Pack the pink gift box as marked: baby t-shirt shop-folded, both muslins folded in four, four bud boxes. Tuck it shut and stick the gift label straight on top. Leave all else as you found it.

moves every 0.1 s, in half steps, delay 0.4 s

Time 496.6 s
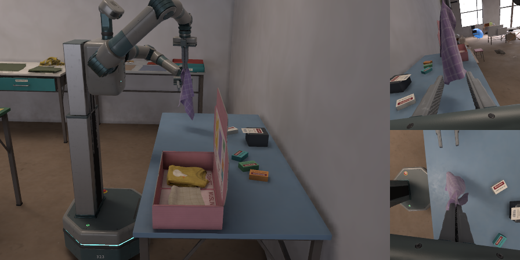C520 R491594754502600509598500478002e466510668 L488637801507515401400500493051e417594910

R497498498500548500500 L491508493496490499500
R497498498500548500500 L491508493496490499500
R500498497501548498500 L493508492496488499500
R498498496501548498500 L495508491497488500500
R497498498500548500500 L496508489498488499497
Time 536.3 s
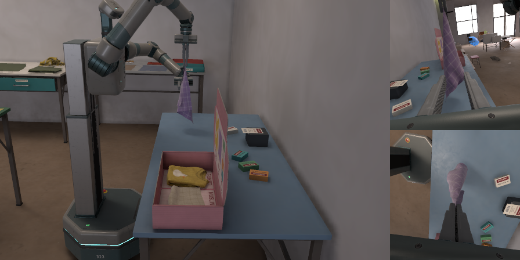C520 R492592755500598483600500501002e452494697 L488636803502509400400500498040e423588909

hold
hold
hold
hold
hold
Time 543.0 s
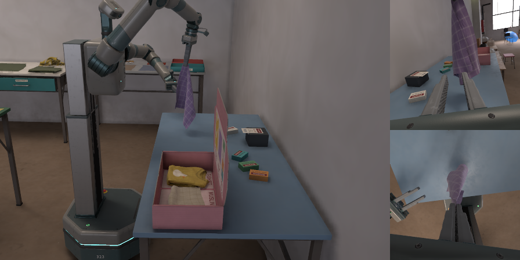C520 R492592755483598505470500405002e457498684 L487640793536508407407500464031e413593911

R497498498501544498500e498500486 L496508479500492500500
R497498498501544498500 L496508476500492500500e494538495
R500498497501544498500e497498488 L497508475500492500500e488548493
R497498498500542500500e500502487 L494508475500492500500e479558491
R497498498500540500500e505506484 L494508478500492500500e472564491
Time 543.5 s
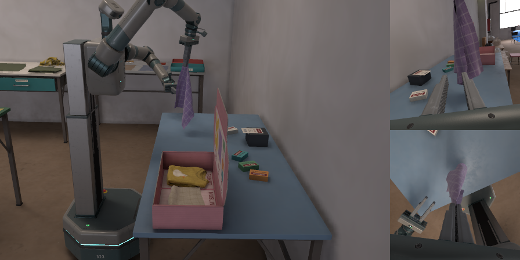C520 R491592755486598510441500419002e455497681 L486642789541508409409500459031e413597911

R497498498500538500500 L496508479500492500500e469568488
R498498496500536500500 L496508482501492498500e467566487
R497498498500530500500e494494501 L497504485501494498500e473556486
R497498498500522500500 L496502489500494500500e480542490
R498498499500514500500e506506495 Le488526493
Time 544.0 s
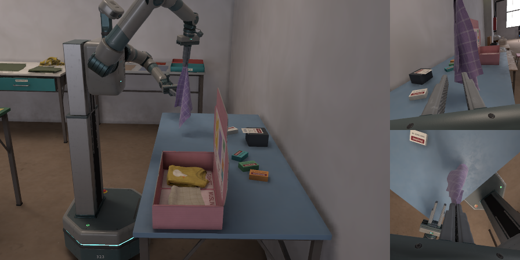C520 R491592755490599514419500441002e454496678 L486644784546508412411500454031e410607909

L499500494
hold
hold
hold
hold
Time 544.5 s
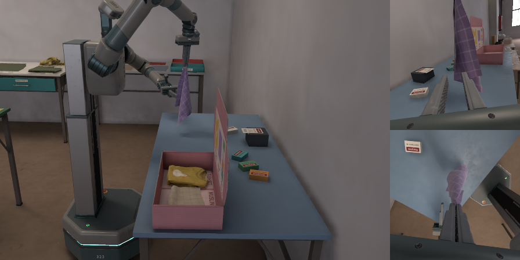C520 R491592755492599515410500456002e452495677 L486645782550508414413500450031e405617907

hold
hold
hold
hold
hold
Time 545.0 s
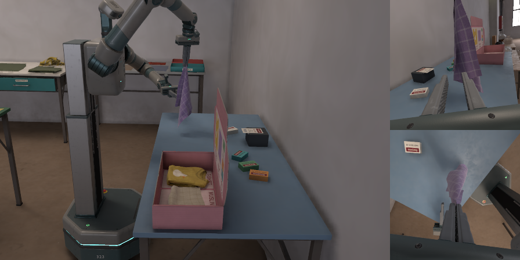C520 R491592755492598515410500457002e453496676 L486645782550508414413500450031e404618907

hold
hold
hold
hold
hold
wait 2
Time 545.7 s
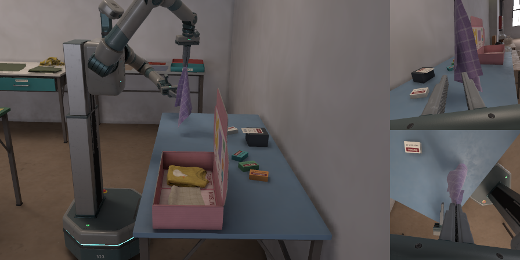C520 R492592755492598515410500457002e453496676 L486645782550508414413500450031e404618907

hold
hold
hold
hold
hold
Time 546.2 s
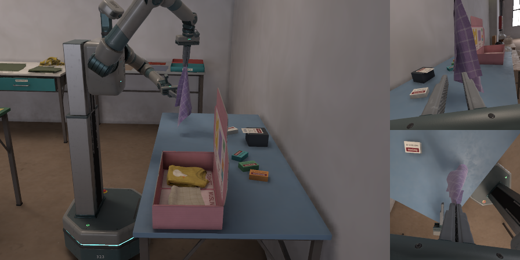C520 R492592755492598515410500457002e453496676 L486645782550508414413500450031e404618907

L499498494
L503498490
L508496481498502499500
L514492473497502498500e518532483
L520492465495502496500
L522490459494502495503
L523492457494502495500
L523492454494502495500
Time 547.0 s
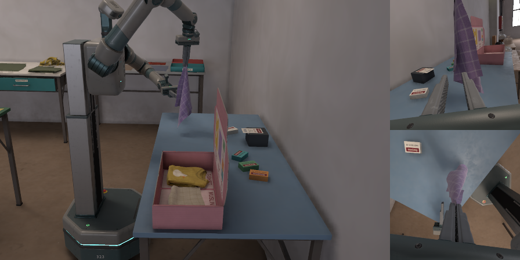C520 R491592755492598515410500457002e453496676 L487645781550508414413500450031e405619906

L523494454495500496500
L523496454496500499500
L520496458496500499500
L519498462
L513498470498500499500
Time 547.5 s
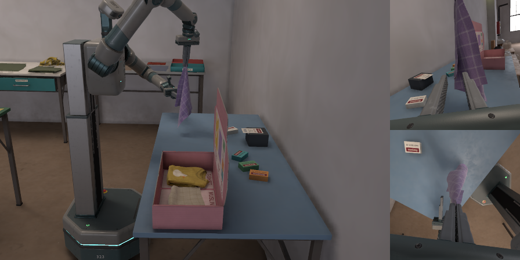C520 R492592755492599515410500457002e453496676 L491644773548503412412500452034e411628901

L509498479
hold
hold
hold
hold
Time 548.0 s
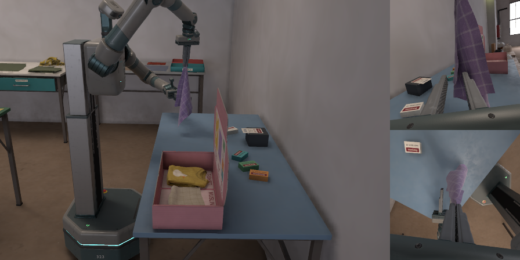C520 R492592755492598515410500457002e453496676 L496644765548500412412500452034e417636894

hold
hold
L497498498
hold
hold
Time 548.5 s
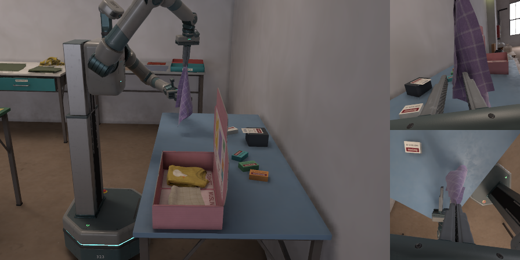C520 R491592755492598515410500457002e453496676 L497644764548500412412500452034e417637893

hold
hold
hold
hold
hold
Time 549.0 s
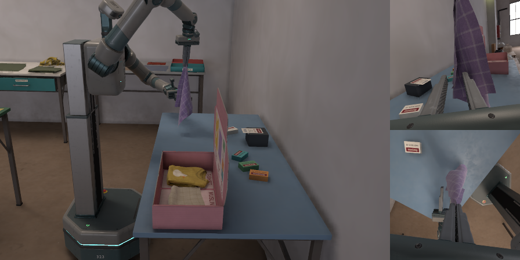C520 R492592755492598515410500457002e453496676 L497644764548500412412500452034e417637893

L497498498500500500484
hold
hold
hold
L498498499500500500482
hold
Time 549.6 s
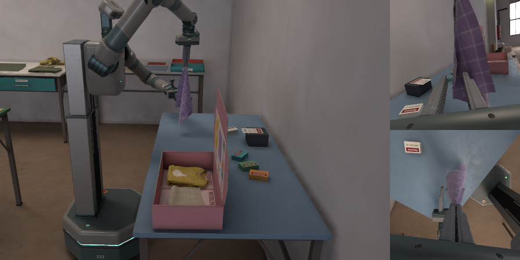C520 R492592755492598515410500457002e453496676 L497644764548500412412500452033e417637893

hold
hold
hold
hold
hold
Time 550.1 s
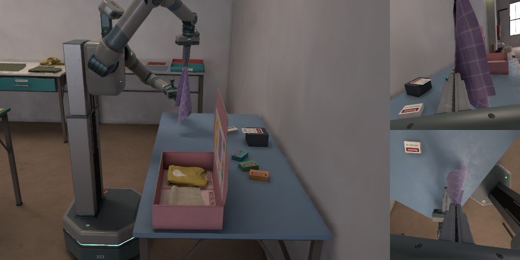C520 R492592755492598515410500457002e453496676 L497644764548500412412500452002e417637893

hold
hold
hold
hold
R498500496500498500500 L498498499
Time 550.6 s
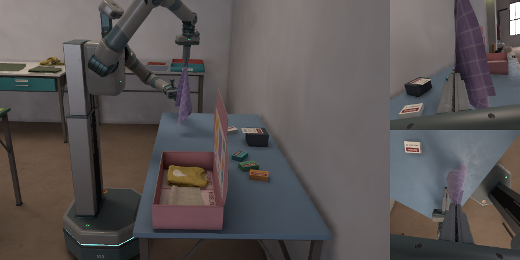C520 R492592755492598515410500457002e453496676 L497644764548500412412500452002e417637893

R496500495498492499500 L499498502504502501500
R498502493498484499500 L501496506508504503500
R497502490497476498500 L501494508512506504500
R497504488495468496500 L501494511514510505500
R495504486495462496500 L502494514517512508500
R495506486495458496500 L501494518517512508500
R495506486495458496500 L500494520518510509500
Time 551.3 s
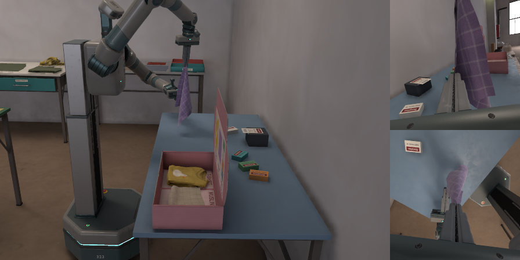C520 R491592754492599515412500453002e453496676 L497644765547501412412500453002e418635894

R495506486496458495500 L498494519519510508500
R495506486496460495500 L498494519519510508500
R497506485496460495500 L497494518518512506500e545388507
R497506485496460495500 L494494518518512506500
R497508485495458494500 L492494517518512506500
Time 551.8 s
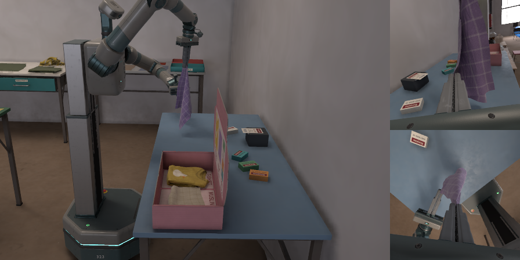C520 R491593752491599509427500432002e457499675 L498643768541513410409500459002e428616900

R495508486496458492500 L492494519519512508500
R495508486498458493500 L492494517521512506500
R497506485498458493500 L491492518521512506500
R497506485498458493500 L489492517521512506500
R497508485498458493500 L488490519521512506500
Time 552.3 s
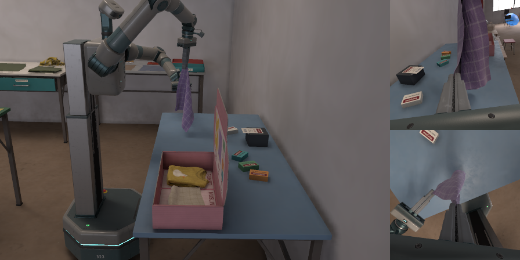C520 R491595750493600504450500414002e459501674 L497642772533526409406500466002e436594902

R495508486499456494500 L487490517522512504500
R495508486501456493500 L484488518522510504500
R495506486501456493500 L482486514522512504500e514412473
R497506485501458493500e505510484 L480486512521512506500e506434479
R497508485501458493500 L476486512519512505500e499454489
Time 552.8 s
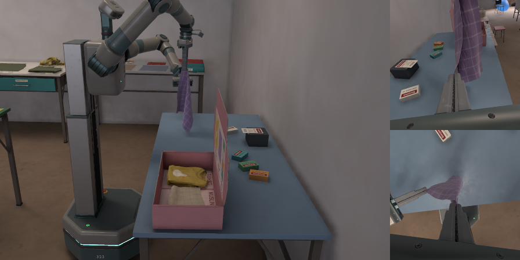C520 R491597747498600501478500403002e460503672 L496641776524539411403500474002e442572900

R495508486501458493500 L476486512520512503500e495464494
R495508486501458493500 L473486512520512503500e494468495
R495508486502458494500 L474486510520512503500e494468495
R497506485502458494500 L477484510520510503500e496466492
R495508484502456494500 L480484510522510502500e499466489
